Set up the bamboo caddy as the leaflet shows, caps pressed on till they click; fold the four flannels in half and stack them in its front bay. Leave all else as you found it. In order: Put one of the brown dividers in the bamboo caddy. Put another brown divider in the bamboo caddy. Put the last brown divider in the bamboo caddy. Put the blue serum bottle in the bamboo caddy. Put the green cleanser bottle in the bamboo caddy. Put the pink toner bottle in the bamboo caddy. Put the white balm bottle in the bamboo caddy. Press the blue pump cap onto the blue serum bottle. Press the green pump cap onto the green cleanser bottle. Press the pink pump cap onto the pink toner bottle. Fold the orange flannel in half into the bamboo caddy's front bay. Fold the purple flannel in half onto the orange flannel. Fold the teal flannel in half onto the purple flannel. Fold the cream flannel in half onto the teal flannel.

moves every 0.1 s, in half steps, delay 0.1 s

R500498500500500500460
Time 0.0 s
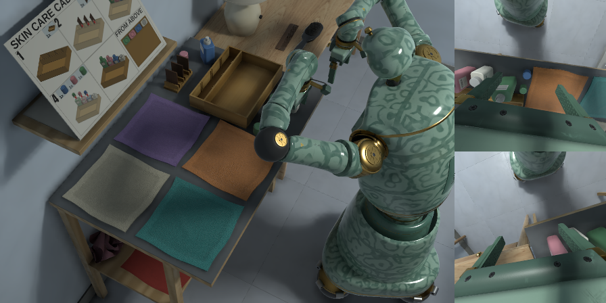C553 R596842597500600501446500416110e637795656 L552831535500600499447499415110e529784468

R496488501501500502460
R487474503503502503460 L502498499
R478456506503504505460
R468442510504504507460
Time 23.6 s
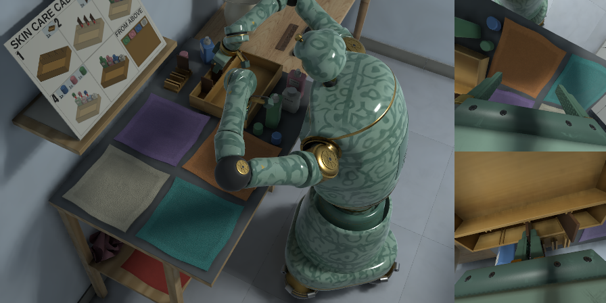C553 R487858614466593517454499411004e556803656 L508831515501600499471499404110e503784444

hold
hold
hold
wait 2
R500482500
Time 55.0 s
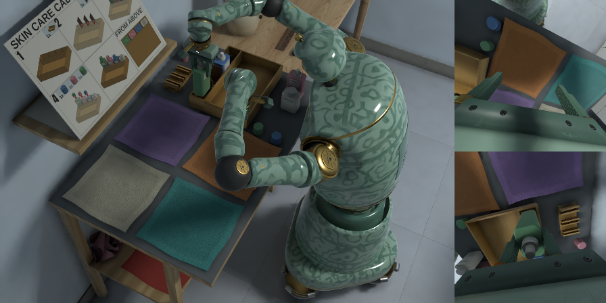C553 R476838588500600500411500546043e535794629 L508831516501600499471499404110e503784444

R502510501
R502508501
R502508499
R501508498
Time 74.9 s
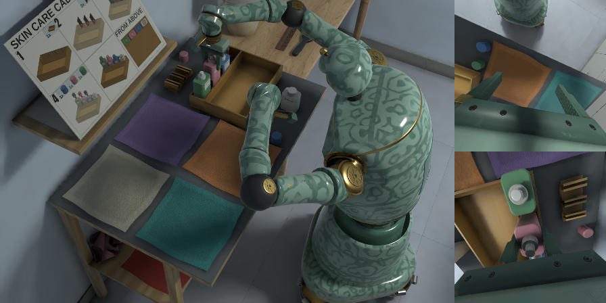C553 R484846604500600500411500546043e554800623 L525831502501600499471499404110e519784430

R500508500
R502508501
R502508501
R502508499
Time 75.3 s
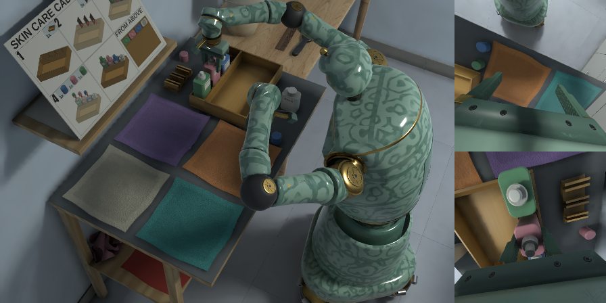C553 R484848604500600500411500546043e554801623 L525831502501600499471499404110e519784430

R502510499
R502508501
R500508500
R501508498
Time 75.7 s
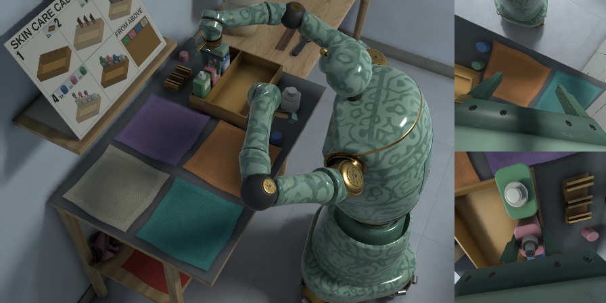C553 R484850604500600500411500545043e554802624 L525831502501600499471499404110e519784430

R502510499
R502510501
R502508501
R502508499
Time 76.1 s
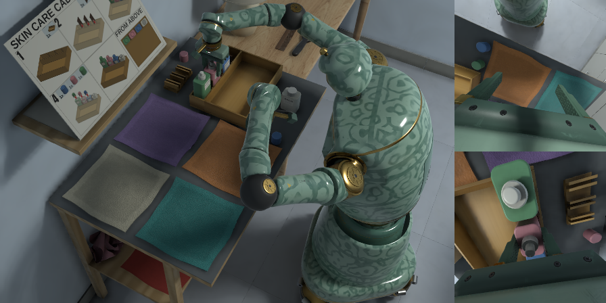C553 R484853604500600500411500546043e554804625 L525831502501600499471499404110e519784430

R502506499
R502498501
hold
hold
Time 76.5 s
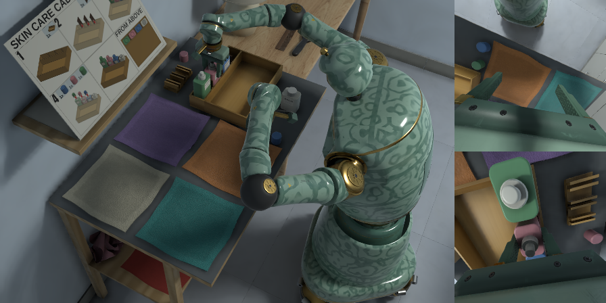C553 R484854604500600500411500546043e554804625 L525831502501600499471499404110e519784430

R501496498
hold
hold
R502498501500500500521
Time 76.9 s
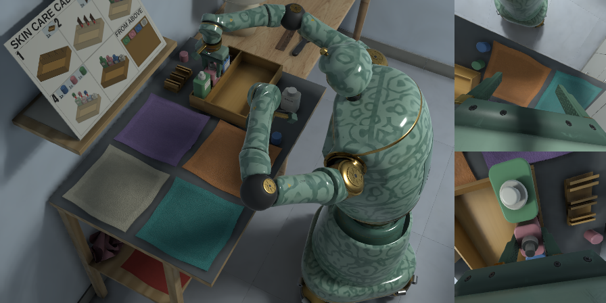C553 R484854604500600500411500546043e554804624 L525831502501600499471499404110e519784430

hold
hold
hold
hold
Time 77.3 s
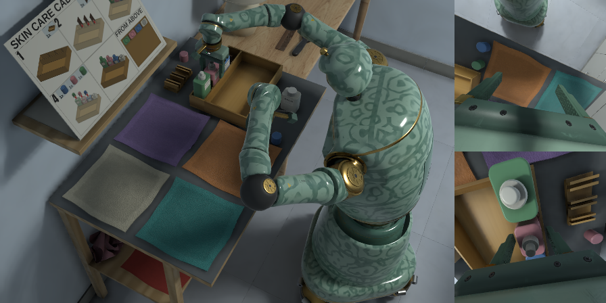C553 R484854604500600500411500546064e554804624 L525831502501600499471499404110e519784430

hold
R502480499
R502458499
R500436500
R502428499
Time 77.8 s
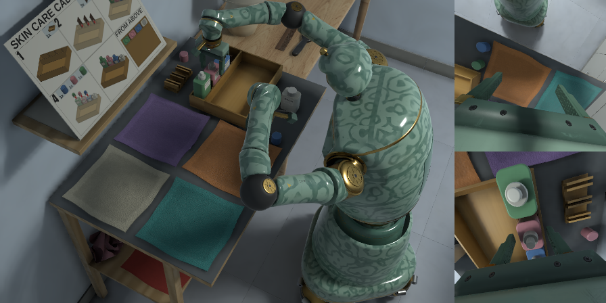C553 R484848604500600500411500546064e554802624 L525831502501600499471499404110e519784430

R514428493500496500500
R529438485500492500500
R553460473500484500500
R570482463498478499500
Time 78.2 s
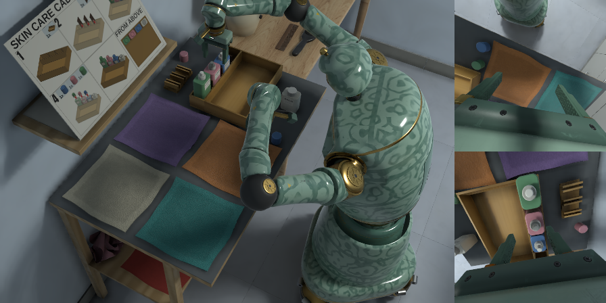C553 R490834601499600500408499540064e558792624 L525831502501600499471499404110e519784430

R574496464499472498500
R568500471501470498500
R558504478500468500500
R552508485498468499500
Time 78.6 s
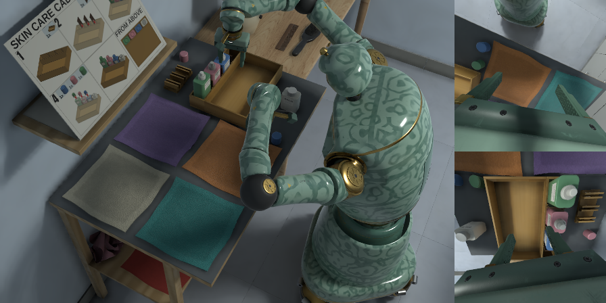C553 R504833595499600501402499519064e566791632 L525831502501600499471499404110e519784430

R549510488499466498500
R549508488499466498500
R549508488500468500500
R549508488500468500500
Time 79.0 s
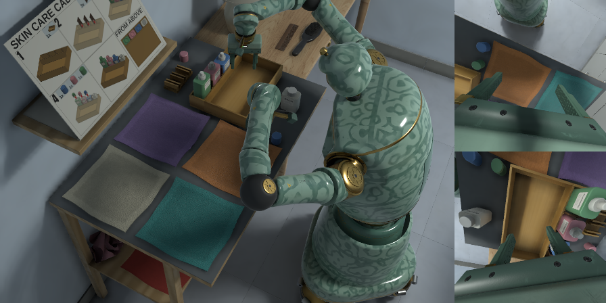C553 R514835593499600500400499494064e571792637 L525831502501600499471499404110e519784430

R547508488501466498500
R547508488499466498500
R549508488498468499500
R549508488500468500500
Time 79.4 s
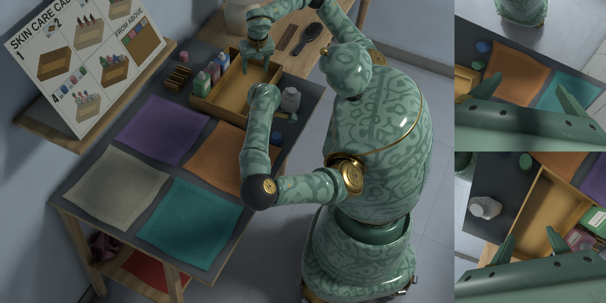C553 R525837590500600500405500469064e576793641 L525831502501600499471499404110e519784430

R547508488500468500500
R547508488501468498500
R549508488501468498500
R549506488498466499500
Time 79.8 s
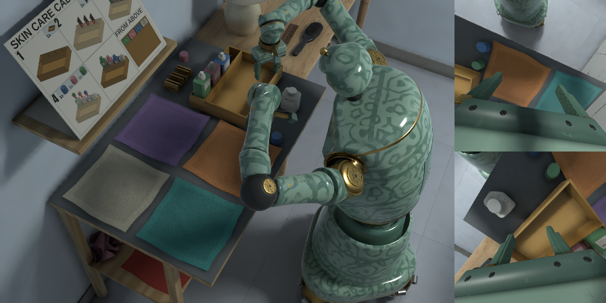C553 R533839588500600500413500450064e579794643 L525831502501600499471499404110e519784430

R549506488498466499500
R547508488500468500500
R547508488500468500500
R547508488501466498500
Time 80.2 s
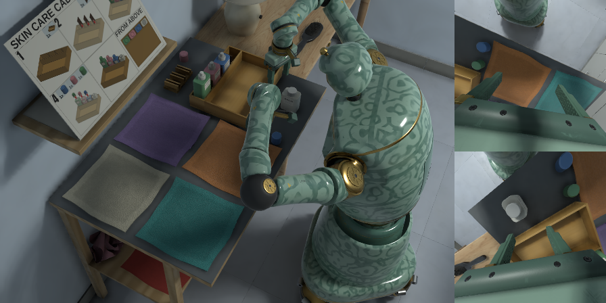C553 R543841586499600500429499430064e583795646 L525831502501600499471499404110e519784430

R549508488501466498500
R546512490500470500500
R536530491498476499500
R524548494499484498500
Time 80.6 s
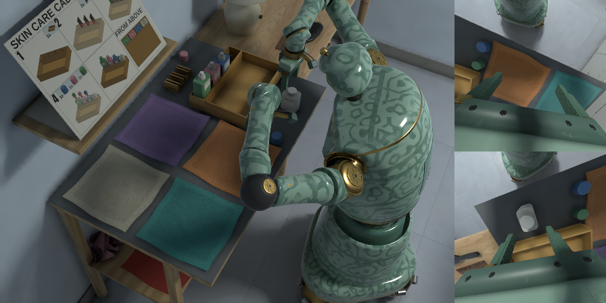C553 R554845584499600500449500414064e587797648 L525831502501600499471499404110e519784430

R513560497501492498500
R505564497500498500500
R502554499
R502538501
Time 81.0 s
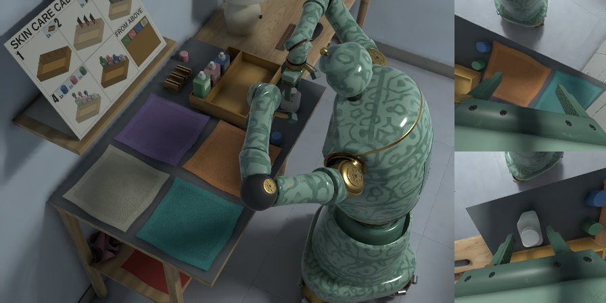C553 R555857583500600500452500412064e585802649 L525831502501600499471499404110e519784430

R500520500
hold
hold
hold
R502498501500500500493
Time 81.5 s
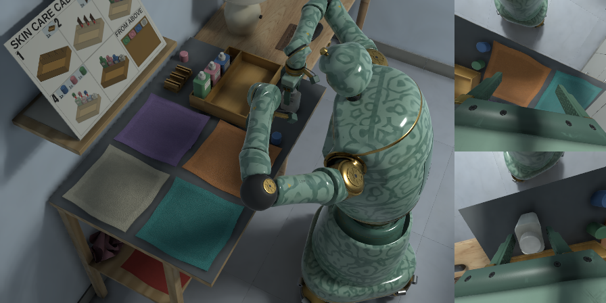C553 R555861583500600500452500412064e585805650 L525831502501600499471499404110e519784430

hold
R502498501500500500493
hold
R501500498500500500493
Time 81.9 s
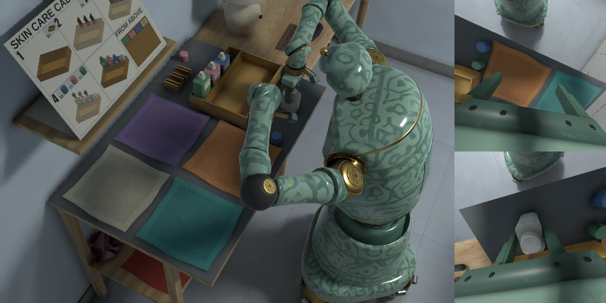C553 R555861583500600500452500412052e585805650 L525831502501600499471499404110e519784430

hold
R500500500500500500493
hold
hold
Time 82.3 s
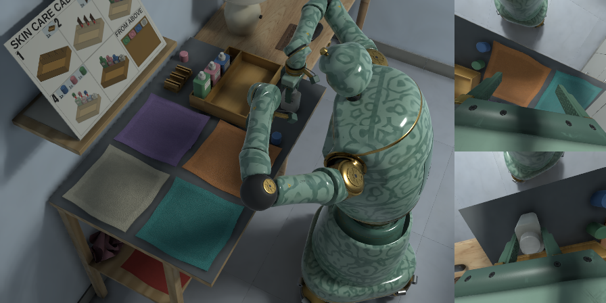C553 R555861583500600500452500412043e585805650 L525831502501600499471499404110e519784430

hold
R502498501500500500493
R502498501500500500504
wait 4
R500482500
R498464501
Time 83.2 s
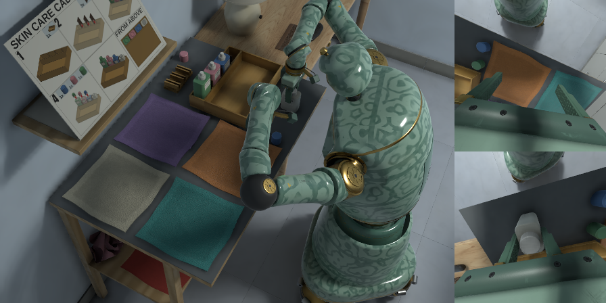C553 R555861583500600500452500412043e585805650 L525831502501600499471499404110e519784430

R496446501
R495436503
R495426503
R494426507502502501500
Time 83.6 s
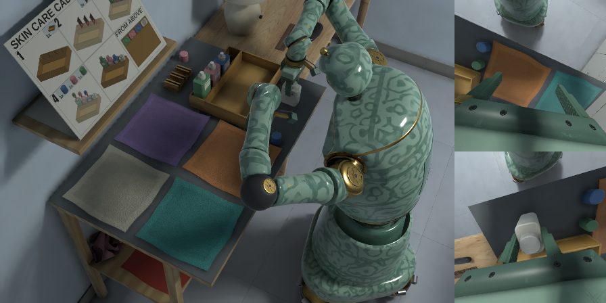C553 R554849584501600499452500412043e587798649 L525831502501600499471499404110e519784430

R489444511502510501500
R485466519500518500500
R481484524500524500500
R481492526499526502500
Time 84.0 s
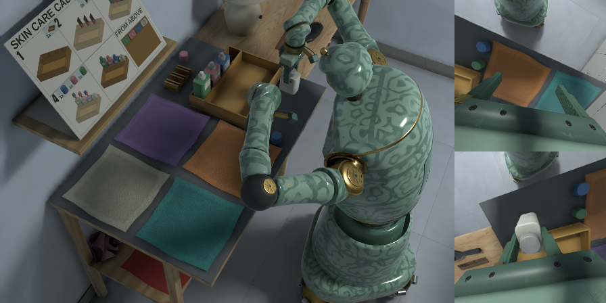C553 R552839586501600500446500416043e588795648 L525831502501600499471499404110e519784430

R480496528500528500500
R478496529502530501500
R478496527502530501500
R480496528500528500500
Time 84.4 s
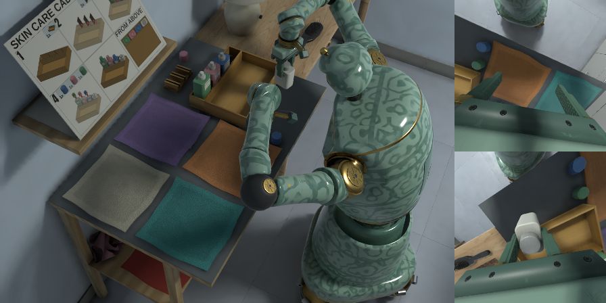C553 R547838592500600500429500429043e590796649 L525831502501600499471499404110e519784430

R480496528500528500500
R480496528502528501500
R480496528502528501500
R478496527500530500500
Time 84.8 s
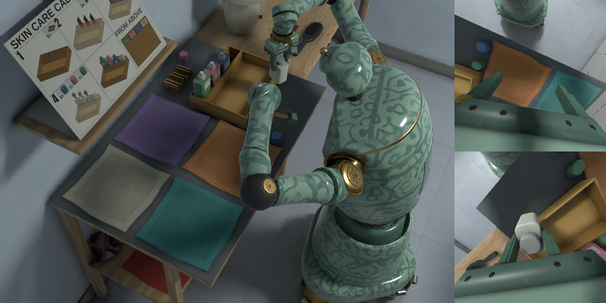C553 R543837598500600500416500446043e592796650 L525831502501600499471499404110e519784430

R478496527500530500500
R480496528500528500500
R480494528501528502500
R480494528501528502500
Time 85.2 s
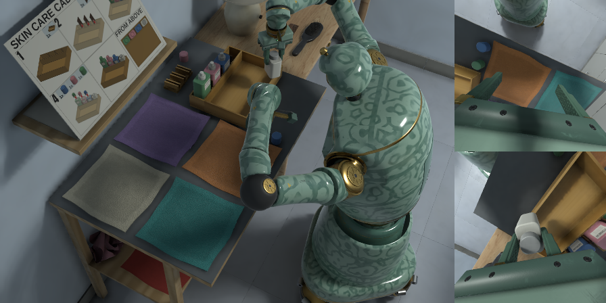C553 R538837604501600499406500465043e592797650 L525831502501600499471499404110e519784430

R480496528500528500500
R478496527500528500500
R478496527500528500500
R480496528502528501500
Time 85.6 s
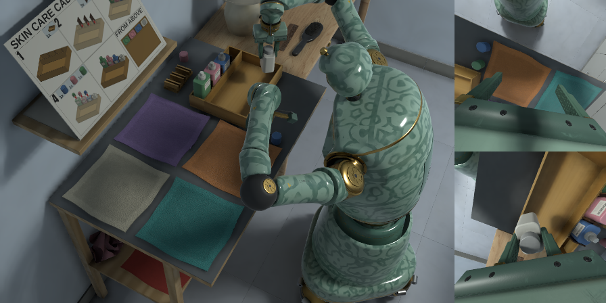C553 R532836611500600499401500489043e592797650 L525831502501600499471499404110e519784430

R480496528502530501500
R480494528500530500500
R480494528500528500500
R480496528500528500500
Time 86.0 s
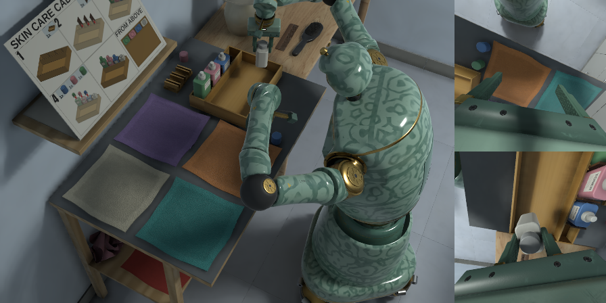C553 R528836617500600500400501508043e591797650 L525831502501600499471499404110e519784430

R478496527502528501500
R478494527501528502500
R480494528499528502500
R478496527500528500500
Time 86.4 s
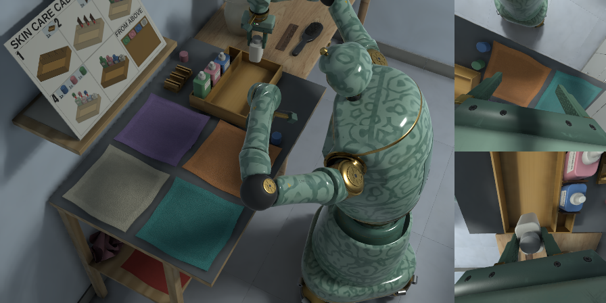C553 R523835623500600500405500532043e589797649 L525831502501600499471499404110e519784430

R469496531502522501500
R456496532502516501500
R443496534
R436496537
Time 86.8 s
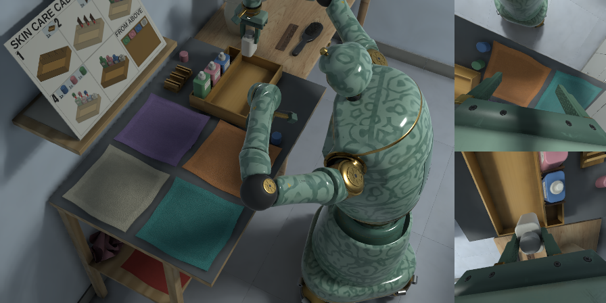C553 R515834630501600500411501546043e582796646 L525831502500600499471499404110e519784430

R439498533
R450500526501500502500
R466506518
R483510510
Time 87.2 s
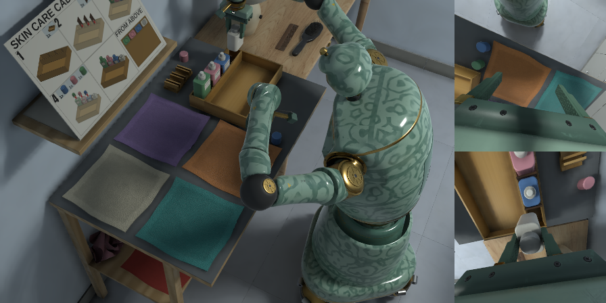C553 R504835636501600499411501546043e574795641 L525831502500600499471499404110e519784430

R493508504
hold
R502498499
hold
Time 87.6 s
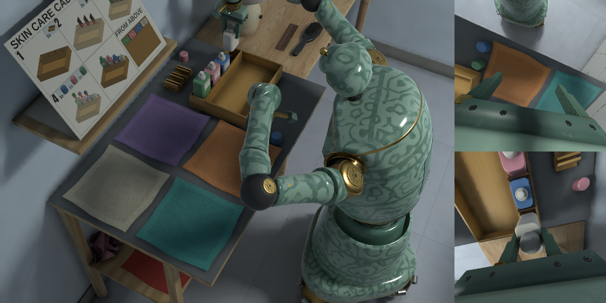C553 R501837637500600500411500546043e572796640 L525831502501600499471499404110e519784430

hold
R501500498
R501504496
R501508496
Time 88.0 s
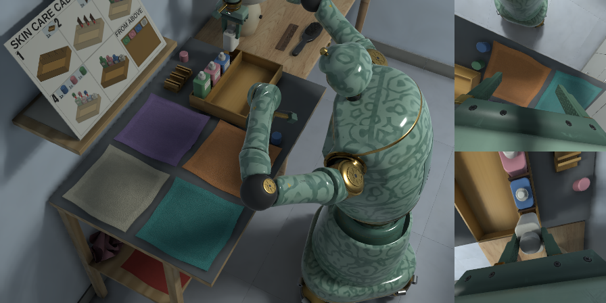C553 R501837637500600500411500546043e572797640 L525831502501600499471499404110e519784430

R502510499
R502510499
R502508499
R501508498
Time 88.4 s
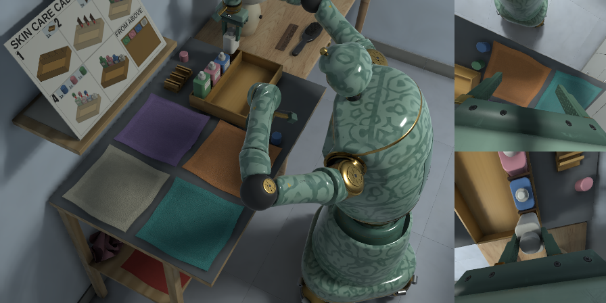C553 R501840637500600500411500546043e573798641 L525831502501600499471499404110e519784430

R500508500
R500510500
R502510499
R502508499
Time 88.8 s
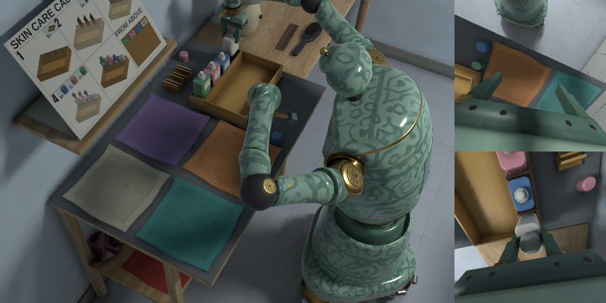C553 R501842637500600500411500546043e573799641 L525831502501600499471499404110e519784430

R502508499
R501508498
R500508500
R502510501
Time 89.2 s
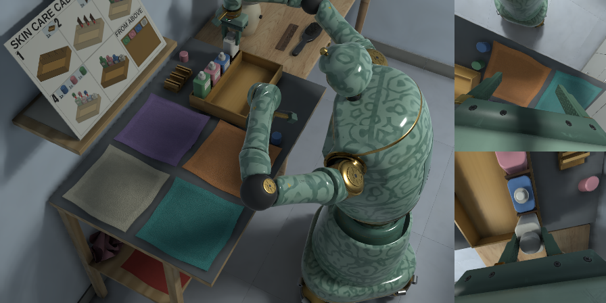C553 R501845637500600500411500546043e573801642 L525831502501600499471499404110e519784430

R502510501
R502508499
R502508499
R502508501
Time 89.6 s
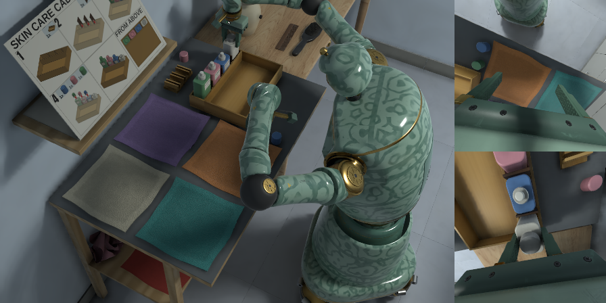C553 R501847637500600500411500546043e573802642 L525831502501600499471499404110e519784430

R500510500
R501510498
R502510499
R502508499
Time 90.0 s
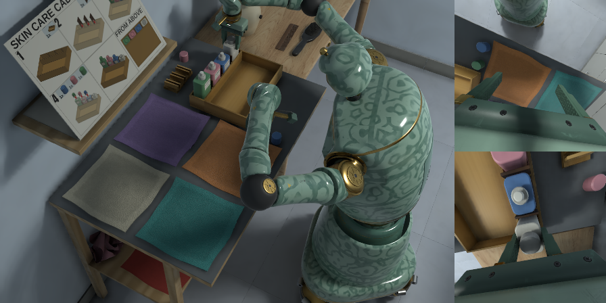C553 R501850637500600500411500546043e573804643 L525831502501600499471499404110e519784430

R500508500
R500508500
R502510499
R502510499
